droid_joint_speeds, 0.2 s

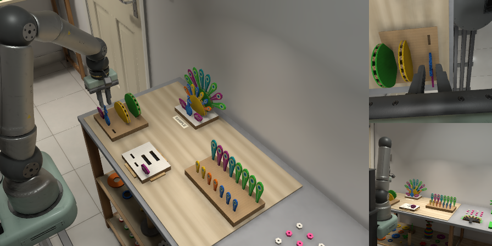R joints -14 11 17 121 -5 48 -55, 388 197 144, 0 -1 -100, -100 1 0, 18. Torso joints 463. Camera 12 -855 971, 43 62 -65, 82 -58 0

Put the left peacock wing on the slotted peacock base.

[-0.30, 0.21, 0.12, -0.34, -0.10, 0.15, 0.46, 0.83, 0.000]
